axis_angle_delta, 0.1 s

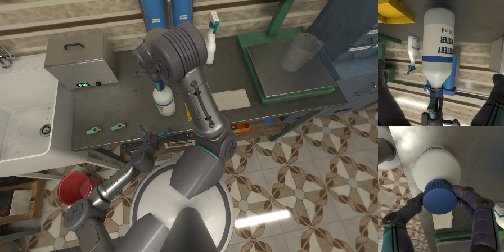R 329 -300 233, 0 -11 -99, 72 -69 8, 27, tips 0 -22 95, 8 16 96, -8 17 96. L 265 -172 150, 42 -80 -42, 89 46 0, 83, tips 0 62 88, 8 -62 89, -8 -62 89. Camera 12 -46 788, 21 -30 -93, -82 -57 0

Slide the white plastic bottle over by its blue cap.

right position: -1.6 3.6 0.0; rotation: 0.00 0.00 -1.00 13.5; gripper: 1.2; thumb: 0.0 3.3 -1.9; index: 0.0 -2.9 -1.5; middle: 0.0 -2.9 -1.5
left position: 0.0 0.0 0.0; thumb: 0.0 0.0 0.0; index: 0.0 0.0 0.0; middle: 0.0 0.0 0.0
